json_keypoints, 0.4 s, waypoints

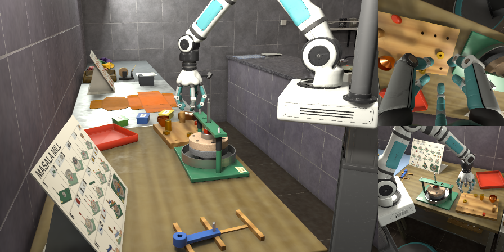R 560 -45 1012, -1 1 -100, 2 100 1, 55, tips 0 -37 147, 34 -11 147, 20 28 147, -21 28 147, -33 -11 147. Base. Camera 12 1288 1375, 37 -88 -30, -93 -38 -1
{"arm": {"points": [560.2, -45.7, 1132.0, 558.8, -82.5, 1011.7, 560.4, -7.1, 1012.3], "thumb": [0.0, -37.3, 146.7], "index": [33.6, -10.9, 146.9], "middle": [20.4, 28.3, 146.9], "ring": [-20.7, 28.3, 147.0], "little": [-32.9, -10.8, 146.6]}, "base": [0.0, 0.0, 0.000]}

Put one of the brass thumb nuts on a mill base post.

{"arm": {"points": [559.8, -45.5, 1030.8, 559.2, -81.8, 910.7, 560.4, -8.5, 911.0], "thumb": [0.0, -34.4, 146.4], "index": [33.1, -11.0, 147.0], "middle": [20.5, 27.8, 146.7], "ring": [-20.0, 27.7, 147.1], "little": [-32.4, -10.9, 146.6]}}
